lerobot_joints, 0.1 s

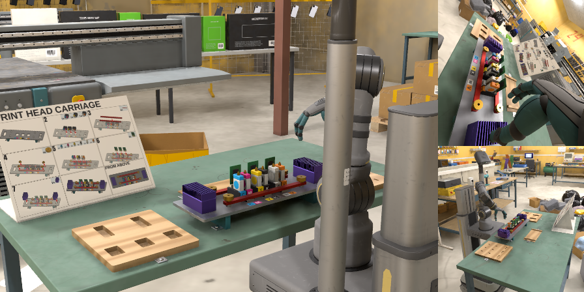R joints 3 -7 -44 106 34 85 -108, 330 -161 1004, 8 -2 -100, 58 81 3, 62, tips 13 2 105, 20 77 105, 5 76 106. Torso joints 432. Base. Camera -771 910 1390, 80 -54 -26, -57 -82 -1
{"j1.pos": 3.2, "j2.pos": -6.8, "j3.pos": -44.4, "j4.pos": 106.1, "j5.pos": 34.2, "j6.pos": 84.8, "j7.pos": -108.2, "grip.pos": 77, "thumb_x.pos": 12.9, "thumb_y.pos": 1.8, "thumb_z.pos": 104.7, "index_x.pos": 20.0, "index_y.pos": 76.7, "index_z.pos": 105.4, "middle_x.pos": 5.3, "middle_y.pos": 76.4, "middle_z.pos": 105.6, "t1.pos": 431.8, "forward.pos": 0.0, "left.pos": 0.0, "turn_left.pos": 0.0}

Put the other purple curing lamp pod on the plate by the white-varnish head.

{"done": true}
